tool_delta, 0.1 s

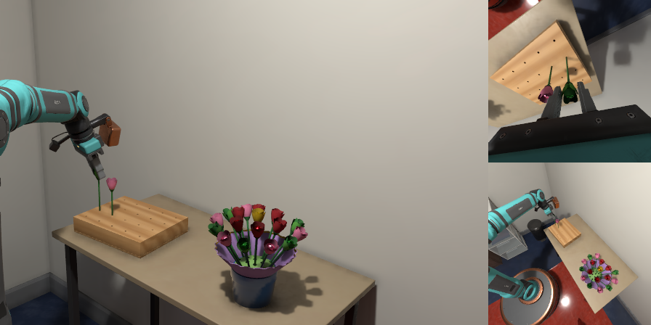R -411 558 1485, 27 94 21, -62 0 79, 30. Base. Camera 735, 2 32 95, 100 -6 0

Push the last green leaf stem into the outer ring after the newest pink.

R476500431500500500497 B500500500
